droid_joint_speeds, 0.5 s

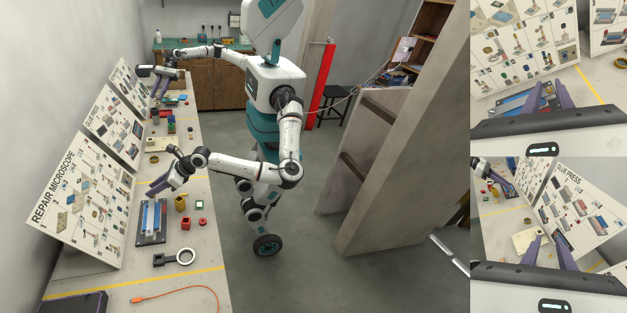R joints 98 59 -94 92 -62 47 -31, 601 -184 1056, 44 63 -64, 82 -57 0, 39. L joints 30 64 -29 100 -120 49 10, 609 375 923, 73 -18 -67, -24 -97 -1, 34. Torso joints 358. Base. Camera 462 1074 1596, -19 -77 -60, -98 20 5

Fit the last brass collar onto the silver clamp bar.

[0.23, 0.21, 0.07, 0.34, -0.06, 0.18, 0.29, 0.69, 0.33, -0.32, -0.13, 0.22, -0.21, 0.38, 0.18, 0.73, 0.000, 0.000, 0.000, 0.000]
